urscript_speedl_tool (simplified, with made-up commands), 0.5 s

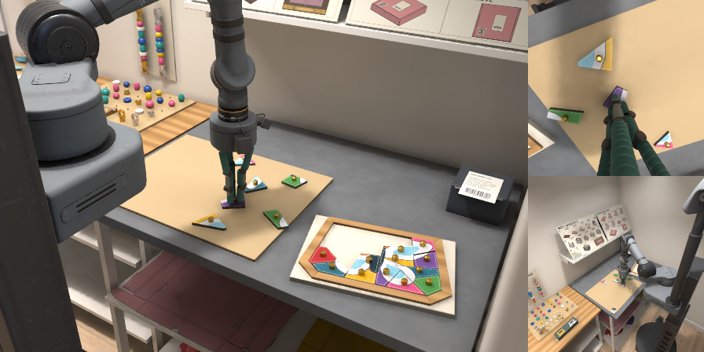R -59 634 993, 0 100 1, -99 0 12, 11. Base. Camera 666, 1 50 86, 100 -1 0

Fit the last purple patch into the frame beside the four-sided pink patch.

speedl(in_tool([0.000, -0.002, -0.027, 0.00, 0.00, -0.02]), a=5)
rq_move(255)
set_base([0.000, 0.000, 0.000])
